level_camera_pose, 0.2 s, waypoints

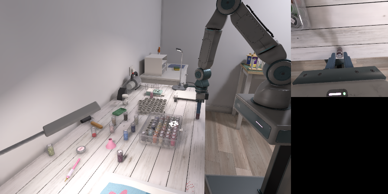R 319 465 942, 0 100 0, 28 0 96, 26. Base. Camera 1276, 0 37 93, 100 0 0
R580616486500600500528500596026 B500500500

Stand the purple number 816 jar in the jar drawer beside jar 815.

R580615486500600500527500596022
